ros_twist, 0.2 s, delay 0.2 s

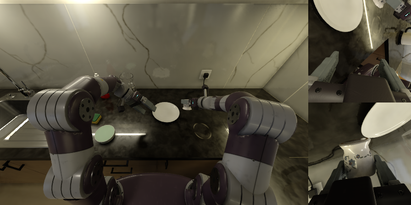R 541 -227 965, 72 35 -59, -29 94 20, 66. L 409 33 1020, -10 -71 -70, -41 -61 68, 94. Base. Head 0 43. Camera 25 -1 1437, 73 0 -68, 0 -100 0

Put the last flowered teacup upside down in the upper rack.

right_twist: {linear: {x: -0.156, y: 0.253, z: 0.013}, angular: {x: 0.17, y: 0.29, z: 0.71}}
right_gripper: {position: 0.056}
left_twist: {linear: {x: -0.007, y: -0.008, z: 0.011}, angular: {x: 0.27, y: 0.20, z: -0.04}}
left_gripper: {position: 0.094}
cmd_vel: {linear: {x: 0.000, y: 0.000}, angular: {z: 0.00}}
head: {pan: 0.00, tilt: 0.00}
